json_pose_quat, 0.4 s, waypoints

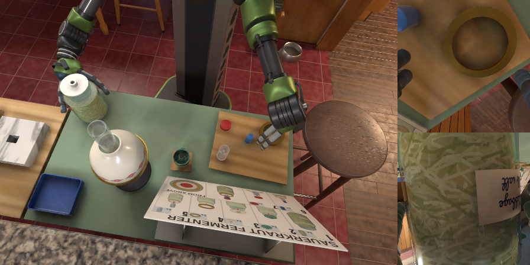R 439 -176 841, 48 81 -34, -86 51 0, 126, tips 0 -75 146, 12 74 147, -12 74 147. L 239 456 825, 0 1 -100, -87 49 0, 112, tips 0 65 145, 12 -64 147, -12 -64 146. Base. Camera 661 332 1534, -39 -14 -91, -46 89 6
{"right": {"position": [0.439, -0.176, 0.841], "rotation": [0.497, -0.405, 0.712, 0.285], "gripper": 0.126, "thumb": [0.000, -0.075, 0.146], "index": [0.012, 0.074, 0.147], "middle": [-0.012, 0.074, 0.147]}, "left": {"position": [0.239, 0.456, 0.825], "rotation": [0.003, -0.503, 0.864, 0.002], "gripper": 0.112, "thumb": [0.000, 0.065, 0.145], "index": [0.012, -0.064, 0.147], "middle": [-0.012, -0.064, 0.146]}, "base": [0.000, 0.000, 0.000]}

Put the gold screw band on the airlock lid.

{"right": {"position": [0.440, -0.176, 0.841], "rotation": [0.498, -0.405, 0.712, 0.285]}, "left": {"position": [0.214, 0.448, 0.825], "rotation": [0.002, -0.637, 0.771, 0.001], "gripper": 0.111, "middle": [-0.012, -0.063, 0.147]}}
